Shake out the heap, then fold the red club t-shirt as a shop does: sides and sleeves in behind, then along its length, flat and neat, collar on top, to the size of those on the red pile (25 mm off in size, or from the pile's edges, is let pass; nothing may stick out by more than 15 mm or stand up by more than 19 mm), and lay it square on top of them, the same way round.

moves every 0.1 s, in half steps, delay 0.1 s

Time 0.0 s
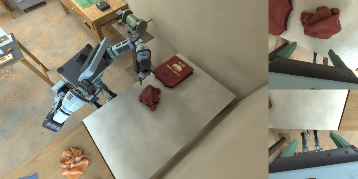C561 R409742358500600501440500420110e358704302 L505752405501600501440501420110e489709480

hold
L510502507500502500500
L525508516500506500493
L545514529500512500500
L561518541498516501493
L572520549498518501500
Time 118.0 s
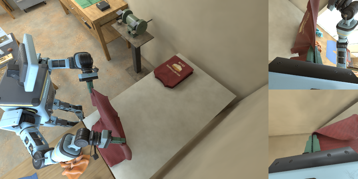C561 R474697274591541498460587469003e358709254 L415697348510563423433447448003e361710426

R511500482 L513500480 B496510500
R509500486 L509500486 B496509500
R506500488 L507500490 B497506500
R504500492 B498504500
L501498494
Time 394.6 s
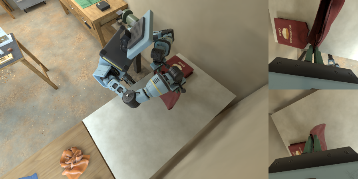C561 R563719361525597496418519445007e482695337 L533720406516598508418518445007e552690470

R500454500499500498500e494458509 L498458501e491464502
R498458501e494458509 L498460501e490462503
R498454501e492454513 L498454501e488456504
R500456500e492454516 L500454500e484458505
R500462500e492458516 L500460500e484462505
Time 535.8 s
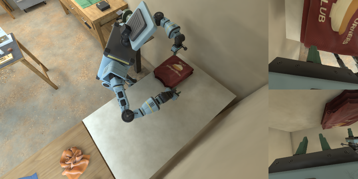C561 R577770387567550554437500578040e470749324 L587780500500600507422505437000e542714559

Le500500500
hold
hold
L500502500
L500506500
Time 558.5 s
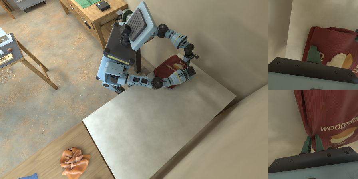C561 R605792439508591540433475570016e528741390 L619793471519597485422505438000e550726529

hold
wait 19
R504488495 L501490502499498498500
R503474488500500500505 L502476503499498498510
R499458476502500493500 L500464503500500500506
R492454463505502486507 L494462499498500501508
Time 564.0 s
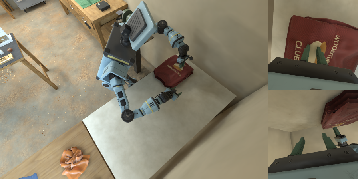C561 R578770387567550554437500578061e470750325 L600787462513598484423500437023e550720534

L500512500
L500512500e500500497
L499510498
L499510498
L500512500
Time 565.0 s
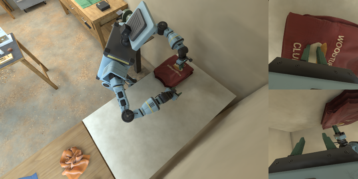C561 R577770387567550554437500578061e470750325 L600792462513598484422500437023e550722533

L500500500500500500500
L500500500500500500500
hold
hold
hold
hold
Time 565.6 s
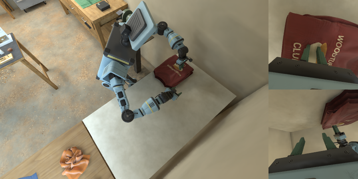C561 R578770387567550554437500578061e470750325 L600792462513598484422500437023e550722533

hold
L500488503501500502500
L496472505501498502504
L493452508504498502500
L490438510506500505515
L489432508510500507500
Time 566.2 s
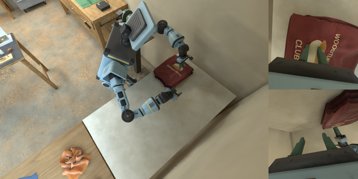C561 R578770387567550554437500578061e470750325 L598781464510599488422500437042e549717534

L487432510516500508515e496454481
L486432508517500510500
L486432508518500511515
L483434508518500511500
L483434508518498511514
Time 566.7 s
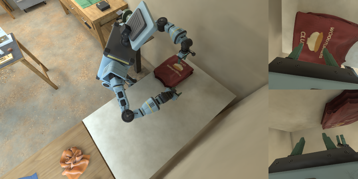C561 R578770387567550554437500578061e470749325 L595762466501600504423503437077e548707527

L484434505518498511500
L482432503517500510515e488462461
L482432503517500510500e486460458
L481434502516500511508
L483448500514500509500
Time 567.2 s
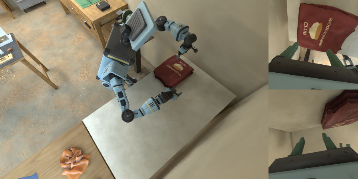C561 R578770387567550554437500578061e470749325 L590744467492598519423506437106e545697516

L488464501510500507500
L496482501505500504500
L498494501
hold
L500500500
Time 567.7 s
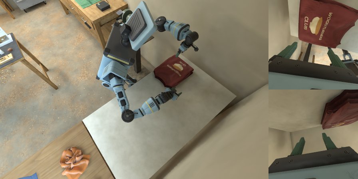C561 R578770387567550554437500578061e470749325 L589740467490597523423507437106e544696513

L500500497
L490496487502500499500
L478488474502500496500
L466480458502502493500e487474480
L456474445504502492500e477462467
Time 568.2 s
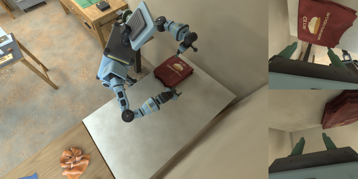C561 R578770387567550554437500578061e470750325 L584738462492597524422510438106e543693510

L453472441506500491500e477468460
L454472442504500492500e478476461
L463480455504502495500e480482467
L473484468502502496500
L487492482
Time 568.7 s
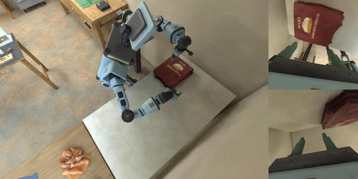C561 R578770387567550554437500578061e470750325 L573731448499596528423517439106e537686501

L496498495502500499500
L501500502
hold
hold
hold
R513502510495500506497
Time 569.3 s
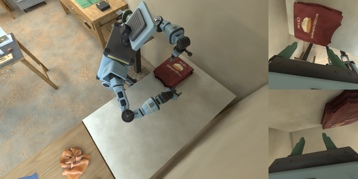C561 R578770387567550554437500578061e470750325 L573731448500596529423518439106e537686500

R525506524490498513491
R541512537486498521500
R549516545482498526494
R551518551479498528500
R550520550477498530495
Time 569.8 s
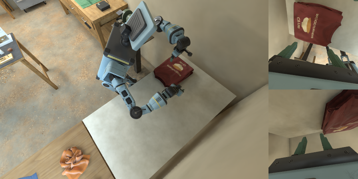C561 R590774399552572546435497576041e492750335 L573731448500596529423518439106e537686500

R547520549479498528500
R545522549479498528496
R544524552479498528500
R544524552479500528496
R543528550480500527500
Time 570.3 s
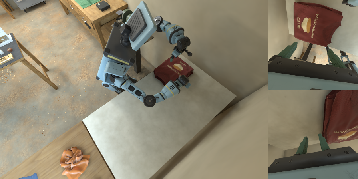C561 R602781413528591532435493576033e516743358 L573731448500596529423518439106e537686500

R539528545481500524500
R532528539483500520500
R525528529488500517500
R520530523488502514500
R514530519492502509497
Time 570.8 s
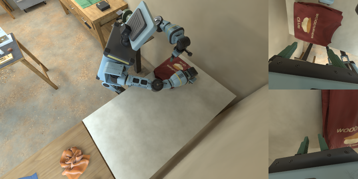C561 R608788422511597520436491576033e528736388 L573731448500596529423518439106e537686500

R509534518496500505500
R504528512
R502514506
hold
hold
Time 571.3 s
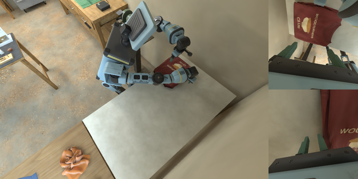C561 R609794425509598519436491576030e529736397 L573731448500596529423518439106e537686500

hold
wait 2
R498500501
R498500504
R496500505
R495500506
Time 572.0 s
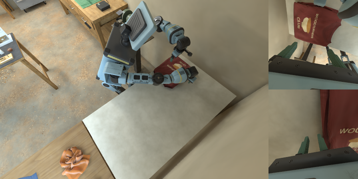C561 R609794426509598519436491576030e529736396 L573731448500596529423518439106e537686500

R492500506
R493500508
R493500508
R493500510
R493502508499500498500
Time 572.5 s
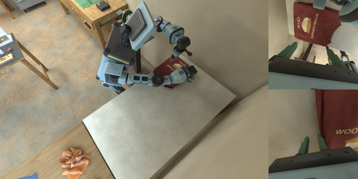C561 R607793428509598519436491576030e529738393 L573731448500596528423518439106e537686500

R493500508
R493500508
R493500510
R493500508
R495500506
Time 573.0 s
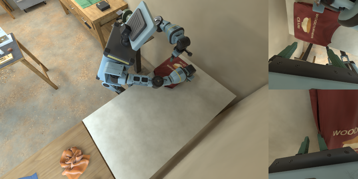C561 R605793430510598518436492576029e528739391 L573731448500596528423518439106e537686500

hold
hold
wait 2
R500496500
R500494500
R503492498
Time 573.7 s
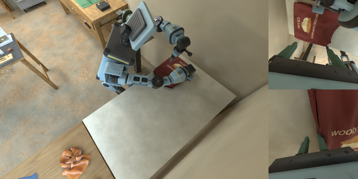C561 R605793431510598518436492576030e528739391 L573731448500596529423518439106e537686500

R505490494
R509486488
R512484486
R514482485
R512482486
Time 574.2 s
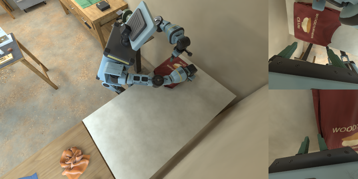C561 R607789428510598518436492576030e529736392 L573731448500596529423518439106e537686500

R508488491
hold
hold
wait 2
R507502502502500496500
R515506506505502494500
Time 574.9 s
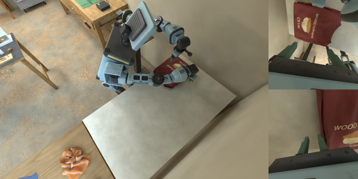C561 R609788427510598518436492576030e529734393 L573731448500596529423518439106e537686500

R520510510507502490500
R525514516508500487500
R524516519508500484500
R520516520506502485500
R514516515504502492500
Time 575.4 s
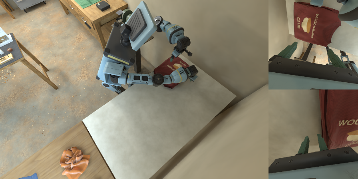C561 R614791430521595525436495577030e529738394 L573731448500596528423518439106e537686500

R508512511
R505506506
hold
hold
hold
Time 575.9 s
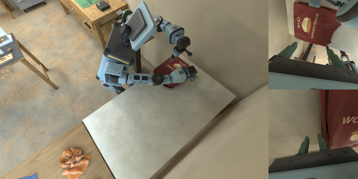C561 R616793432523594526436495577030e529738397 L573731448500596529423518439106e537686500

R498500501
R498500504
R496500505
R495500506500498500500
R495500506
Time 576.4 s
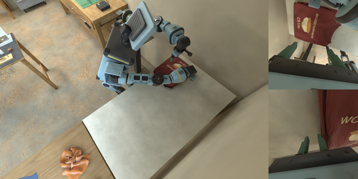C561 R615793433523594526436495577030e529739396 L573731448500596529423518439106e537686500

R493500508
R493500508
R493500508
R493500508
R493500508
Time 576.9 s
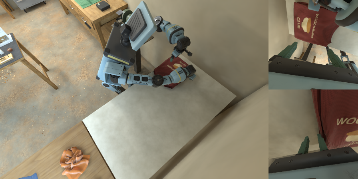C561 R613793436523594526436495576030e528740394 L573731448500596529423518439106e537686500

R495500506
R496500508
R495500506
R495500506
hold
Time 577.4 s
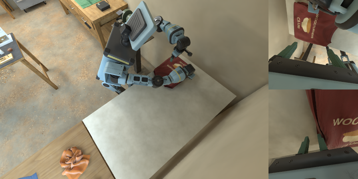C561 R612793437523594526436495577029e528740392 L573731448500596529423518439106e537686500

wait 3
R498498501
R498496501
R500492500
R502486496
R502484486
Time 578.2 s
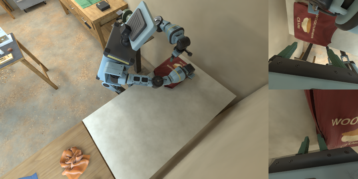C561 R612792437523594526436495577030e528740392 L573731448500596529423518439106e537686500

R500488477498498501500
R497494472496498505500
R494498472498500507500
R490500473498500507500
R487500472496500505500
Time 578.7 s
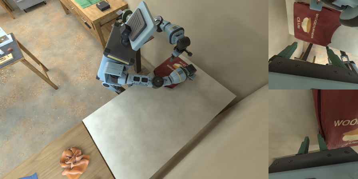C561 R611790430519595524435494576030e528738389 L573731448500596528423518439106e537686500

R485500474496500505500
R484502472496500505500
R482502476496500505500
R482502476498500507500
R482504479
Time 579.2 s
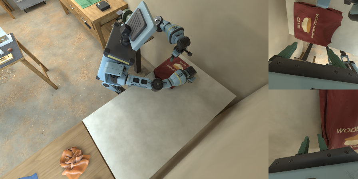C561 R607790424515597521436493576030e527739382 L573731448500596528423518439106e537686500

R480508480498500504500
R478510481496500505500
R478510484496500505500
R476512485499500506500
R477512490499498506500
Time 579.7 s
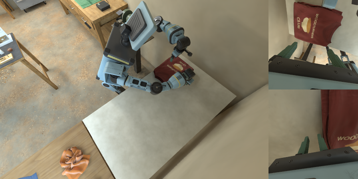C561 R601792419511598519436492576030e524741375 L573731448500596528423518439106e537686500

R485510496
R490506503
hold
hold
hold
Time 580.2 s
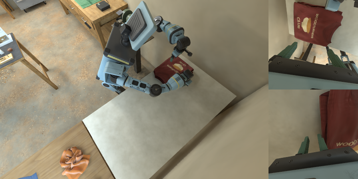C561 R598794418509598519435491576030e523742373 L573731448500596529423518439106e537686500

hold
R500500503
R496500505
R493500508500502500500
R492500506
R493500508
R493500508
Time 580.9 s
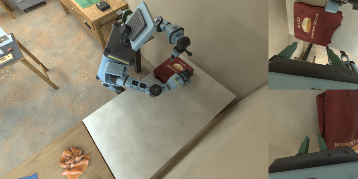C561 R597793420509598519436491576030e523743373 L573731448500596529423518439106e537686500

R493500508
R493500508
R493500508
R495500506
R495500506
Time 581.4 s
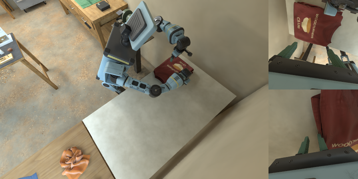C561 R595793422509598519436491577029e523743372 L573731448500596529423518439106e537686500

hold
hold
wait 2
R500498500
R500494500
R503490498
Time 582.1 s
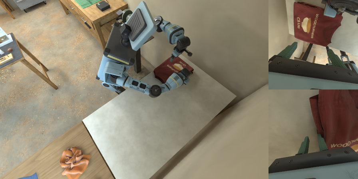C561 R595793422509598519436491576029e523743372 L573731448500596529423518439106e537686500

R505490494
R510488487
R515484484
R512488489
hold
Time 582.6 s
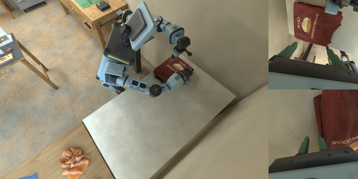C561 R597790420509598519436491576030e524741373 L573731448500596529423518439106e537686500

hold
hold
R505494486502502493505
R511488474508502487514
R515484461513500478500
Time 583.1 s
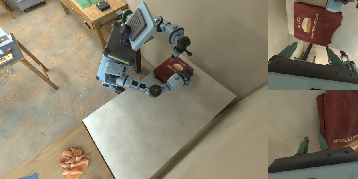C561 R599788416516596522436493577044e522741369 L573731448500596528423518439106e537686500

R517482452518500471510
R514486449520500470500
R511488454521500472510
R505492456521502472500
R503494458523502470511
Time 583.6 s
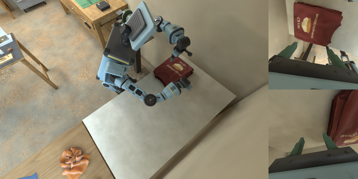C561 R602784404540584537436497577064e510747351 L573731448500596528423518439106e537686500

R499496458523500470500
R499498458523500470510
R497498460521502472500
R494500459521502472510
R489502463523502470500
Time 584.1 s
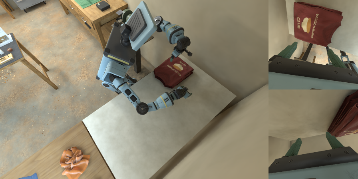C561 R601784392561561551436499577095e494756340 L573731448500596528423518439106e537686500

R488504464521502472506
R488504471518500477500
R490504480512500483500
R496504491506500491500
R498502497
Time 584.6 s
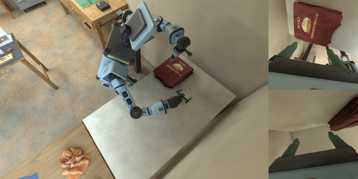C561 R598785385571541557437501578101e483763337 L573731448500596528423518439106e537686500

R500500500
hold
L497500500
L485500496499500498500
L472500493496500495500
L454500489496502491500
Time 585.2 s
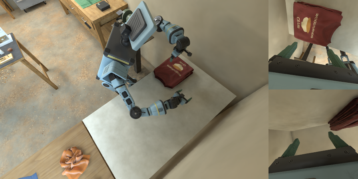C561 R598785385571541557437501578101e483763337 L571731447501596528423518439106e537685502

L442502486497502490503
L436502485496502488500
L435500484496502488500e486472515
L436500485496502488500e483470510
L438502484496504491500e484476505
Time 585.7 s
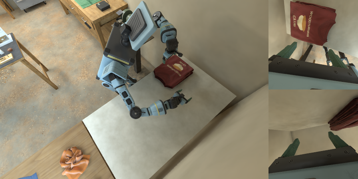C561 R598785385571541557437501578101e483763337 L555731444512596524424525440109e534678507

L450502487497502492500
L466500491498502494500
L482500496
L494500499
hold
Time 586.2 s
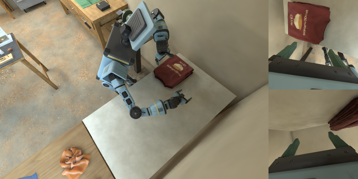C561 R598785385571541557437501578101e483763336 L545731441518596521424527441109e531675507

hold
hold
L518506504497496500497
L539516508493494498489
L562528513489490498500
L578536517489488498491
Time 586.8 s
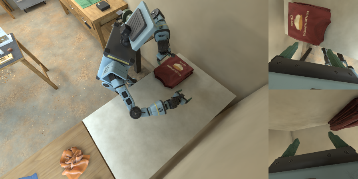C561 R598785385571541557437501578101e483763336 L550734442518597518426526438098e534678510

L583542517486488498500e525530526
L582546516486486498491e522530526
L578548514486486498500e522536523
L578554514485486496490e524540522
L577556512485486496500e522540519
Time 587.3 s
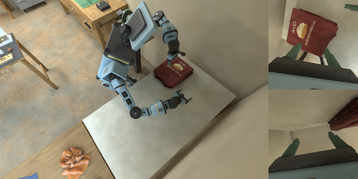C561 R598785385571541557437501578101e483763337 L572746446517598508435518426073e541688517

L574558512485486496491
L571564511486486498500
L570564510485486496491
L566568508486484495500
L562570506485482494493
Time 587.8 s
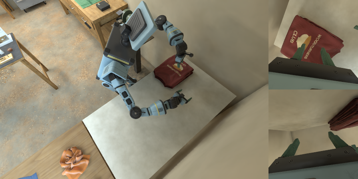C561 R598785385571541557437501578101e483763337 L592763449520598497446508416052e547702519

L558574504485482494500e510542500
L552574506488484494496e509544496
L541562504491486494500e508542497
L528546501492490496500e505530496
L514522499e502514496
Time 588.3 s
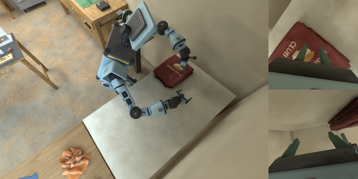C561 R598785385571541557437501578101e483763336 L606782451525596490460501408041e549713518

L504506499499498498500
hold
hold
hold
L500504500
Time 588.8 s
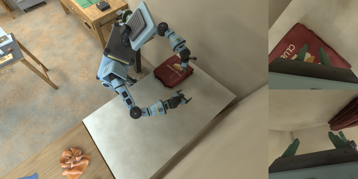C561 R598785385571541557437501578101e483763337 L607784450526596489461500408041e549713518

L500508500
L500512500
L500512500
L500512500
L500510500
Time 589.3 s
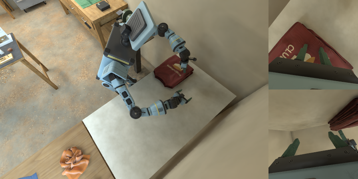C561 R598785385571541557437501578101e483763337 L607787450526596489461500408041e549715518

L500510500
L500512500
L498512501
L498512501
L500512500
